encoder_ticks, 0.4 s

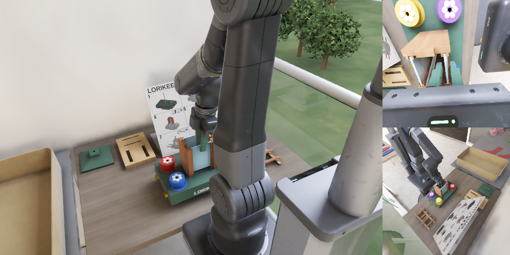R joints -2 8 119 11 53 85, 320 -21 195, 0 15 -99, -100 0 0, 16. Torso joints 470. Base. Camera -294 258 738, 76 -31 -57, -41 -91 -6
2025,2139,3406,2173,2650,3020,16,470,0,0,2048

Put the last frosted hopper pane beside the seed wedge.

2023,2133,3402,2171,2660,3024,16,471,0,0,2048
